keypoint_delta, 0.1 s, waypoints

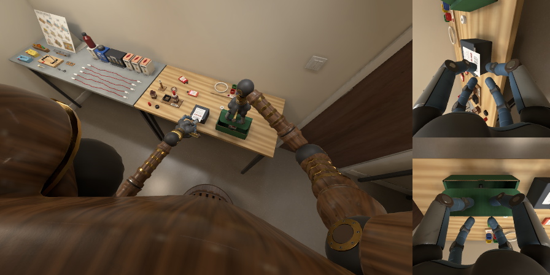R 199 767 533, 4 99 10, -38 -8 92, 55, tips 0 -36 179, 40 0 179, -1 38 179, -38 0 179. L -99 847 538, 32 57 75, 49 58 -65, 36, tips 0 28 179, 27 0 179, 0 -27 179, -28 0 179. Base. Camera 944, 0 90 44, 100 0 0

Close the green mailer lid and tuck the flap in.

R487523468526493578531469551t500504498i492500497m501493497r506500497 L500500500502503498499496504t500500500i500500500m500500500r499500501 B500500500
